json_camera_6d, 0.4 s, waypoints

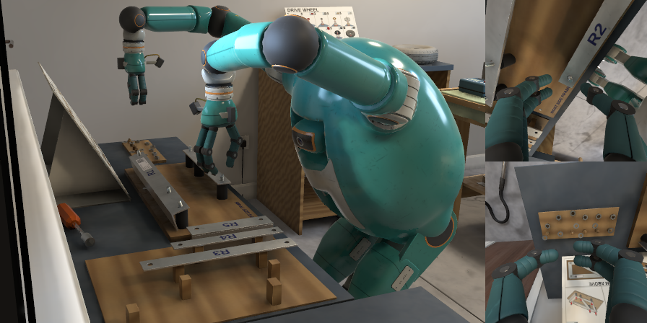R -303 -163 1744, -1 95 30, 36 28 -89, 20, tips 0 -19 129, 12 18 130, -12 18 130. L -49 5 1355, 0 96 30, 68 -22 70, 43, tips 0 31 146, 12 -30 147, -12 -29 147. Base. Camera 504, 1 -95 -30
{"right": {"position": [-0.303, -0.163, 1.744], "rotation": [0.934, -0.096, 0.344, 0.357, 0.281, -0.891], "gripper": 0.020, "thumb": [0.000, -0.019, 0.129], "index": [0.012, 0.018, 0.130], "middle": [-0.012, 0.018, 0.130]}, "left": {"position": [-0.049, 0.005, 1.355], "rotation": [-0.737, -0.198, 0.646, 0.675, -0.219, 0.704], "gripper": 0.043, "thumb": [0.000, 0.031, 0.146], "index": [0.012, -0.030, 0.147], "middle": [-0.012, -0.029, 0.147]}, "base": [0.000, 0.000, 0.000]}

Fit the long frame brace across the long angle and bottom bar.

{"right": {"position": [-0.303, -0.162, 1.744], "rotation": [0.934, -0.096, 0.344, 0.357, 0.282, -0.891], "gripper": 0.020, "thumb": [0.000, -0.020, 0.129], "index": [0.012, 0.018, 0.130], "middle": [-0.012, 0.018, 0.130]}, "left": {"position": [-0.003, 0.044, 1.227], "rotation": [-0.970, -0.068, 0.235, 0.245, -0.282, 0.928], "gripper": 0.043, "thumb": [0.000, 0.031, 0.146], "index": [0.012, -0.030, 0.147], "middle": [-0.012, -0.029, 0.147]}, "base": [0.000, 0.000, 0.000]}
